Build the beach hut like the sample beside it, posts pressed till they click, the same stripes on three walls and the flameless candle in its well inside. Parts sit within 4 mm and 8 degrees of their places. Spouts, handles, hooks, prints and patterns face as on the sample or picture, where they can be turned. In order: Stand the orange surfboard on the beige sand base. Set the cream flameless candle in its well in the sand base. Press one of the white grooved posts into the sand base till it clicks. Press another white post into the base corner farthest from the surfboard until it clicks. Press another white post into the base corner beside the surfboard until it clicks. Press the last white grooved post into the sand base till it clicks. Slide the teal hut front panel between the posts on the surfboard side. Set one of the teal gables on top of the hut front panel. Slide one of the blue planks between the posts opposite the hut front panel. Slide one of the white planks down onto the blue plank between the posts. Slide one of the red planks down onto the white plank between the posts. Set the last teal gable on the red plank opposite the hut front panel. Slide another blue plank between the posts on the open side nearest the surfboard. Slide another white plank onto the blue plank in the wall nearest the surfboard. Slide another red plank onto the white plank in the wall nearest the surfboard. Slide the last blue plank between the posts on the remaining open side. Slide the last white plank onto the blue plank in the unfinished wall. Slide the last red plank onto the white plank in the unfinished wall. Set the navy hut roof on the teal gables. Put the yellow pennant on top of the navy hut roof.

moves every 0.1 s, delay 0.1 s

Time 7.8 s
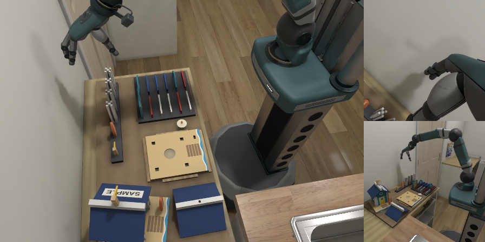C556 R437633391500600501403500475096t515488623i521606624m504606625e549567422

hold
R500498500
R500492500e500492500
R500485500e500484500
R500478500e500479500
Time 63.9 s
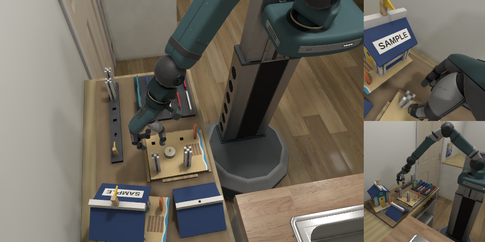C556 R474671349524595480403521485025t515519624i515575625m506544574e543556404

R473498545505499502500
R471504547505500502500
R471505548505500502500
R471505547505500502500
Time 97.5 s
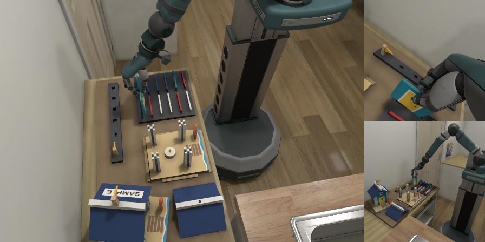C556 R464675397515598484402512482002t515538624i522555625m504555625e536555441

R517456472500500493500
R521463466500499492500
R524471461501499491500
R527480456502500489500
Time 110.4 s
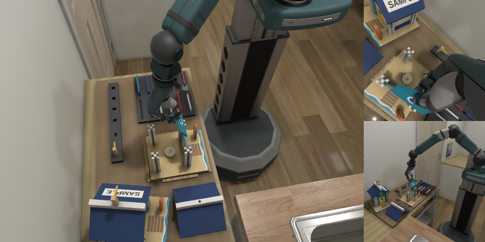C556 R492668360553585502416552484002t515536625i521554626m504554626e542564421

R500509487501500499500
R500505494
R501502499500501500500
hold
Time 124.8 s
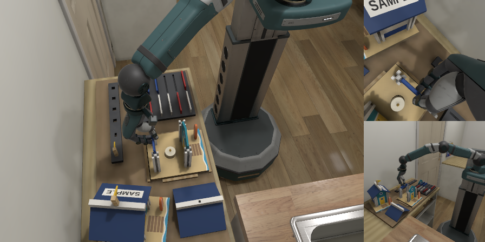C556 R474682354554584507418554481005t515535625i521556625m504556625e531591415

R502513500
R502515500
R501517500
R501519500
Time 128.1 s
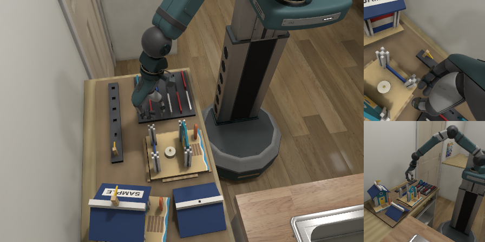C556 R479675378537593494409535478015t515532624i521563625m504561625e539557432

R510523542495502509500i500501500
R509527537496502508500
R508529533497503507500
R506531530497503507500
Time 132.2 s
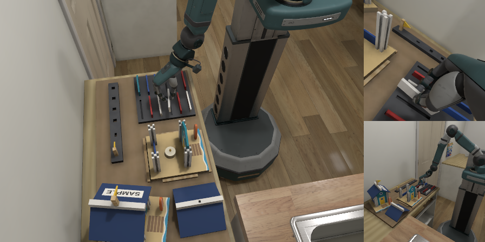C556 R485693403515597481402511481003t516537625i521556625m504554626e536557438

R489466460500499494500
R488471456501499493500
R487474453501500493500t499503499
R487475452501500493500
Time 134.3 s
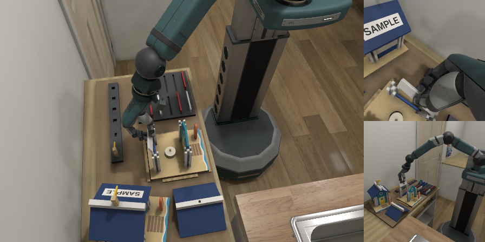C556 R472676354536592486408533480003t515537625i521556625m504554626e535573420

R501501500499494504500
R501501500499495504500
R502503500
R502505500
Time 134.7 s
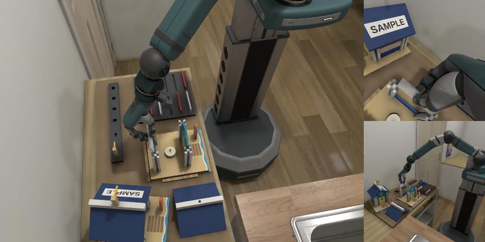C556 R472677354532594488408528473003t515537625i521556625m504554626e536571421

R502506500
R501505500
R501503501
R500501502
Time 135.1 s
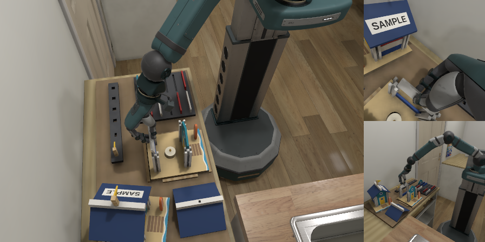C556 R473679354533594488408528473003t515537625i521556625m504554626e536572420

R500501502
R501503500
hold
R501502500
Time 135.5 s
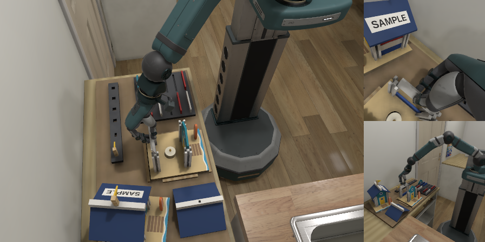C556 R473680354533594488408528473003t515537625i521556625m504554626e536572420

R501501500
hold
hold
R502501500
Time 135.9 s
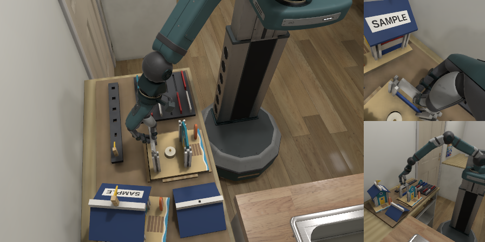C556 R473680354533594487408528473003t515537625i521556625m504554626e536572420

R504501500500499500500
R504501500
R503501500
R502503500
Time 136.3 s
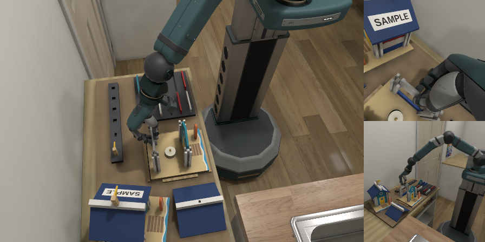C556 R475681355533594488408528472003t515537625i521556625m504554626e536572420

R501506500
R500509500
R500512500
R501513500
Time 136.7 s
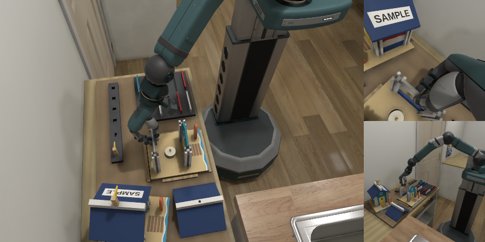C556 R474684355533594488408528472003t515537625i521556625m504554626e535574419

R501513500
R500514500
R500517500
R500517500
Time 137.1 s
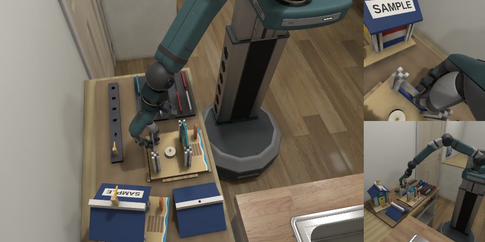C556 R474691354533594488408528472003t515537625i521556625m504554626e534578418

R501516500
R501513500
R500510500t500503499i500499500
R500506500t500501500m500499500
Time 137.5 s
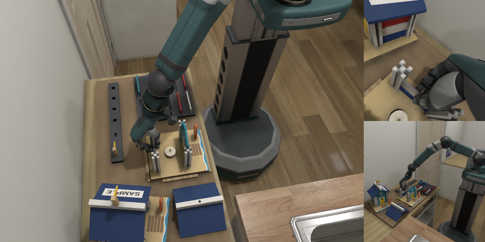C556 R474696354533594488408528472003t515537625i521556625m504554626e533582417

Rt500499500i500501500m500501500
Rt500497500i500504500m500504500
Rt500495500i500506500m500506500
Rt500491499i500511500m500514500
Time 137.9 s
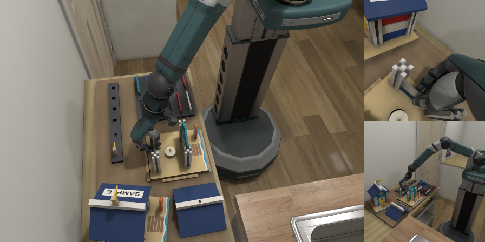C556 R475697354533594488408528472009t515534625i521559625m504557626e533582417

Rt500494499i500507500m500510499
Rm500506499
Rt500499500
Rm500499500
hold
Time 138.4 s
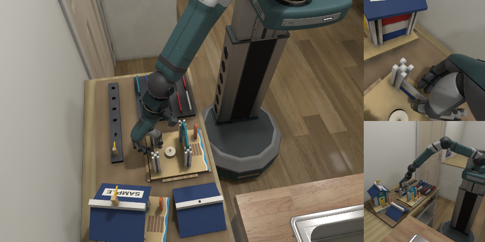C556 R475697354533594488408528472023t515527624i521566625m504566625e533582417

hold
R500491500
R500480500
R500466500
R501455502
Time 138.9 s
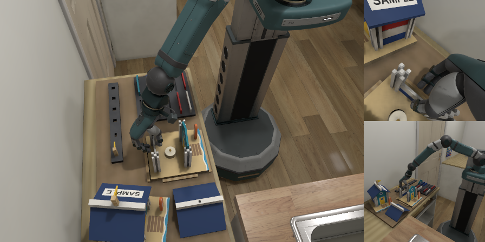C556 R474689354532594488408528472023t515527624i521566625m504566625e534577418

R504450509500500500500
R507453519499500501500t500505500i500496500m500496500
R513472534499501503500
R518493546498501504500t500502500i500498500m500499500
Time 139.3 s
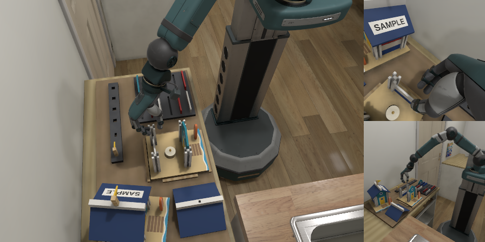C556 R477671363530594486407525473017t515531624i521563625m504563625e540560426

R520508552498502505500t500502500i500499500m500499500
R519514552498502505500t500499500m501500500
R519520549499502504500t500502500i500499500m500499500
R517524546499503504500i500498500m500499500
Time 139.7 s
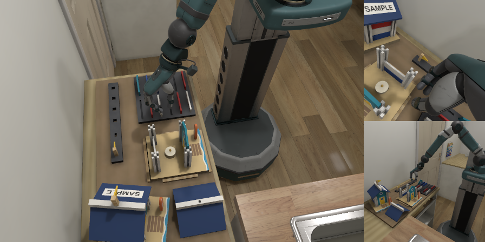C556 R486676384522596483405517475016t515531624i521562625m504563625e544551435

R515528541499503503500
R513530536500502503500t500499500i500501500m500501500
R511533532500502503500t500499500i500501500m500499500
R510534529500503503500
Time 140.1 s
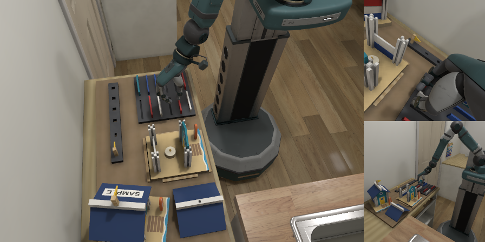C556 R492689399516597481403512478015t515532624i521562625m504562625e539554437

R509532527500503502500i500499500
R508528523500502502500t500501500
R506522518500502502500
R504514511
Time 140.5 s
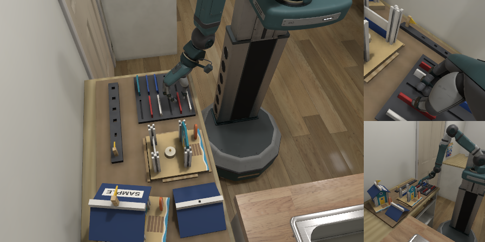C556 R495701409513597480402509482013t515533624i521561625m504561625e532562437

R502507506
hold
hold
hold
R500505500
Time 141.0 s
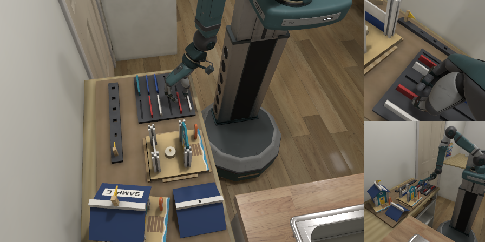C556 R495703410512597480402509482013t515533624i521561625m504561625e531563437

R500510500500500501500
R500512500
R500511500
R500507500
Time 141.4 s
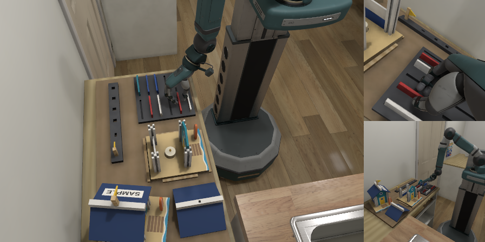C556 R495707410512597480402508482013t515533624i521561625m504561625e528567436

hold
hold
Rt500504500i500495500m500496500
hold
Rt500504500i500495500m500495500
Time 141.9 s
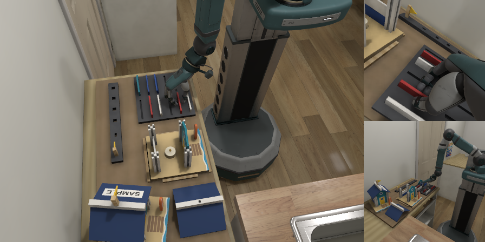C556 R495708410512597480402508482009t515534624i521559625m504559625e528568435

Rt500504500i500495500m500495500
Rt500504500i500495500m500495500
Rt499500500i500499500m500499500
Rt500503499i500498499
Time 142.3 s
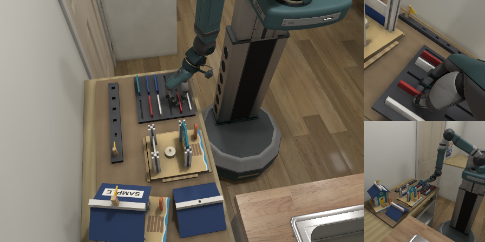C556 R495708410512597480402508482003t515537625i521555626m504555626e528568435

hold
hold
hold
R500493500
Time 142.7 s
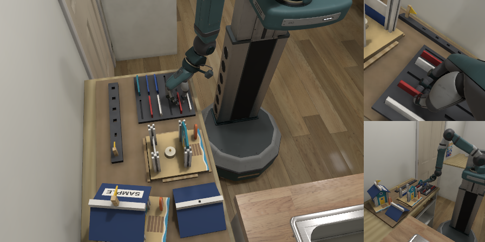C556 R495708410512597480402508482003t515537625i521555626m504556626e528568435

R499485498500500500500
R496478491500500499500
R493473483500499497500
R489467474500499496500
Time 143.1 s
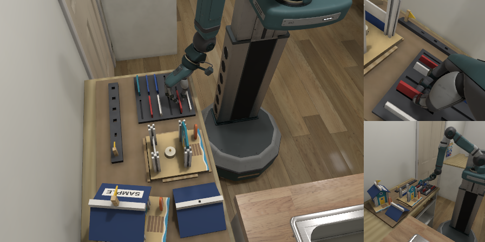C556 R494701408513597479402509482003t515537625i521555626m504556626e533561437

R487462468500499495500
R485462464500499495500
R484464461500499495500
R483467458501500494500
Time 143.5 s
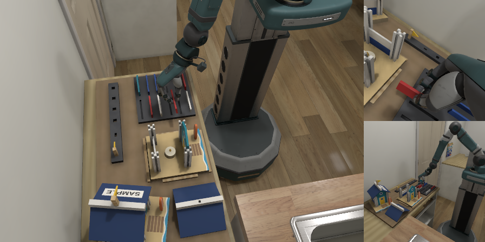C556 R488686394520596480403516480003t515537625i521555626m504556626e541553436

R482470456501500493500
R481474455501500494500
R481478454501500494500
R481485454501501494500
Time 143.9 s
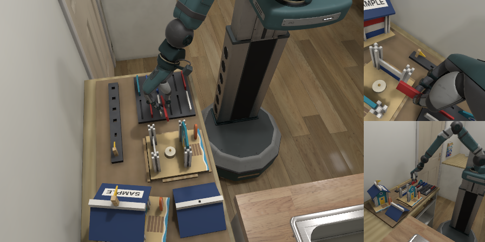C556 R481673376529594482405525481003t515537625i521555626m504556626e542556431

R482494455501502494500
R485505462501501495500
R488512470501501496500
R492513480
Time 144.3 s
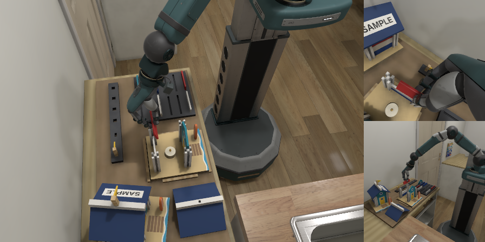C556 R474672359536592484407533483003t515537625i521555626m504556626e537568423

R496511488500501499500
R498506495
hold
hold
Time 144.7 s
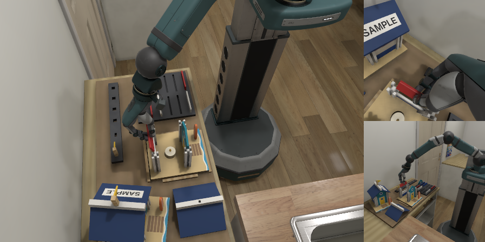C556 R472676354538591484408535484003t515537625i521555626m504556626e535573420

hold
R499502500501501498500
R498505499502502497500
R499507499502501497500
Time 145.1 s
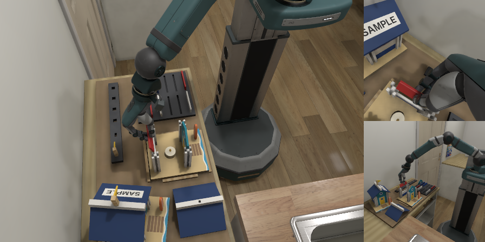C556 R472677354539591484408537486003t515537625i521555626m504556626e535574420

R501506500
R502505501
R502505501
R501503502
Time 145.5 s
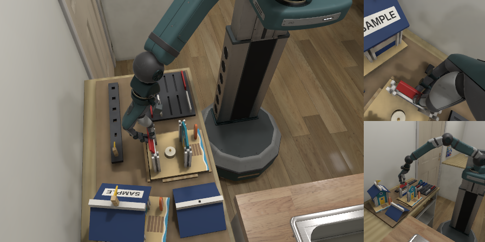C556 R472679354541590485409539487003t515537625i521555626m504556626e534576419

R500502502
R501501501
R502502500
R502502500
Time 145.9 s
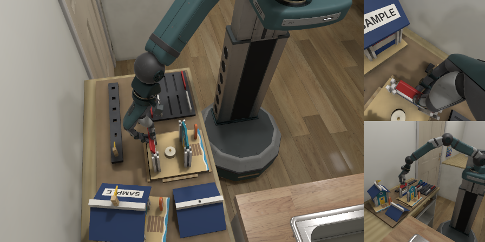C556 R473680354540590485409539487003t515537624i522555626m504556626e534576419

R502502500
hold
hold
Rt501502499m500499499
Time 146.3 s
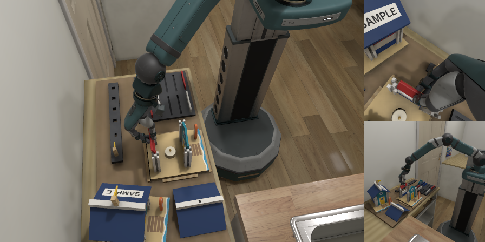C556 R473680354540590485409539487003t515537624i522555626m504556626e534576419

hold
R501501500
R503501500
R504501500500499500500
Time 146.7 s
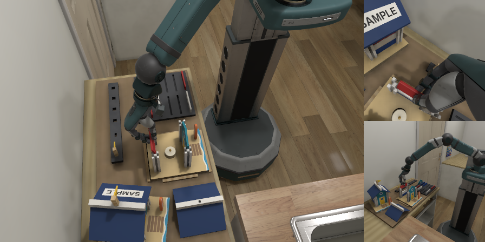C556 R473681354541590485409539487004t516536624i521554626m504556625e534576419

R504501501
R503501501
R502503500
R502506500
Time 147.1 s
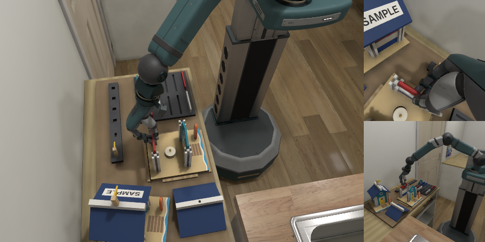C556 R474681355540590485409539486004t516536624i522555626m504556625e535575419

R501510500
R501512500
R501513500
R501512500
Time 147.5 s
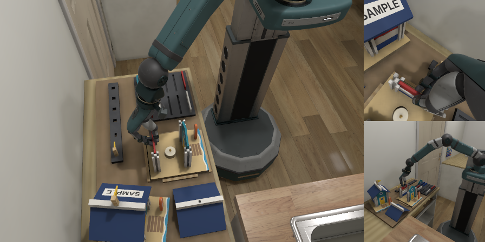C556 R474686355541590486409539486004t516536624i521555626m504556625e534578418

R500511500
R500510500t500502500i500499500
Rt500501500m500499500
R501502500t500499500i500501500m500501500
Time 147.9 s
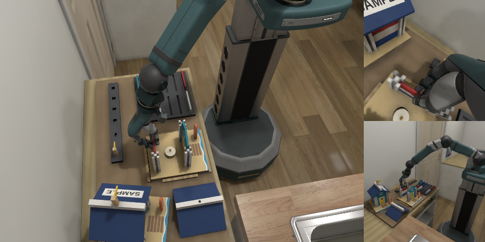C556 R474690355541590486409539486005t516535625i522555626m504556625e533580418

Rt500497500i500503500m500504500
Rt500495500i500506500m500506500
Rt500492500i500514500m500510500
Rt500495499i500510499m500507500
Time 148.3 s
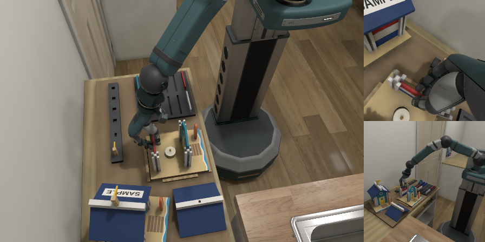C556 R475690355541590486409539486016t515531625i522561626m504562625e533580418

Ri500505499
Rt500499500
hold
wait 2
R500491500
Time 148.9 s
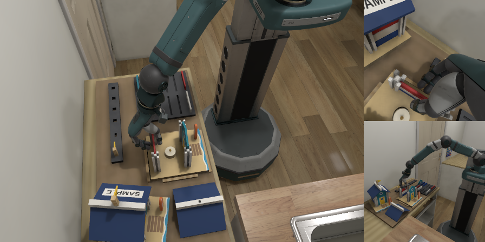C556 R475690355541590486409539486024t515527625i522566625m504566625e533580418

R500481501
R499468506500500501500
R497461513500499502500t500504500i500497501m500497501
R493467528500499503500
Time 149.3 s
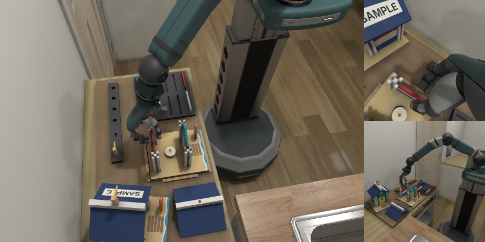C556 R474678357539591485408537485023t515528625i522566625m504566625e535572421

R490482543500498505500t500502500i499501500m501500500
R487498551500498507500t500504499i499499499m500499499
R487508553500498507500t500501500i500499500
R487512554501498507500m500498500
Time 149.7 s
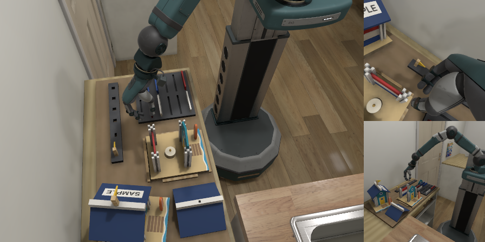C556 R469675377531594486406529483017t516532624i521564625m504564625e535562432

R487512554501498507500t500499500
R486512554502499507500
R486513555502500507500
R487513555503500507500
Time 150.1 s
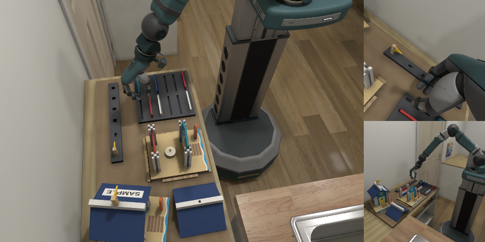C556 R463680400522597488404519482017t515531624i521563626m504563625e532559441

R487513554503500508500
R487513553503500508500
R487514551504500507500
R489517543504500505500
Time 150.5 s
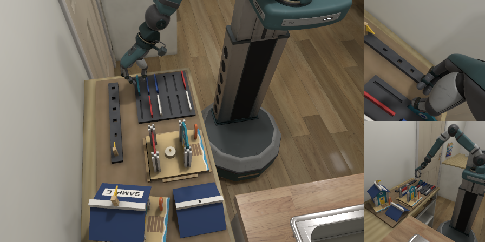C556 R458686422511599493402509483017t515531624i521563626m504563625e528560450

R492519533503500504500
R495517519
R498514509
R499508503
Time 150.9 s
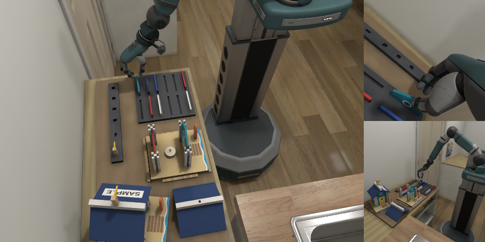C556 R455693431507600496402506483017t515531624i521563626m504563625e524564453

R500503501500500500500
hold
hold
R500504500
R500508500
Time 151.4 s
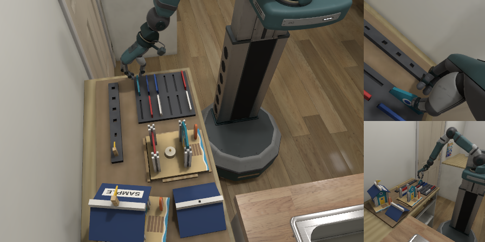C556 R455694431507600496402506483017t515531624i521563626m504563625e523565453

R500511500
R500512500
R501512501500501499500
R500509500
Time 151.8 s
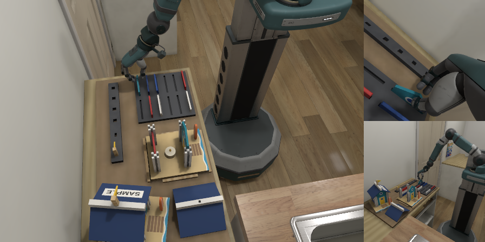C556 R455699431507600496402507483017t515531624i521563626m504563625e521569452

R500505500
hold
hold
Rt500504500i500494500m500495500
hold
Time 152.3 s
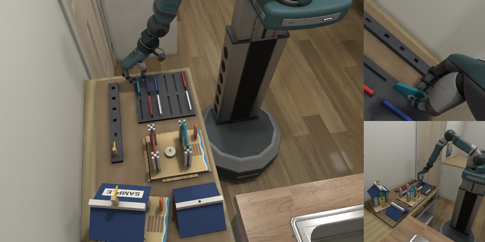C556 R455701431508600496402507484016t515531624i521563626m504562625e520570452

Rt500504500i500494500m500495500
Rt500504500i500493499m500495500
Rt500504500i500494500m500495500
Rt500504500i500494500m500495500
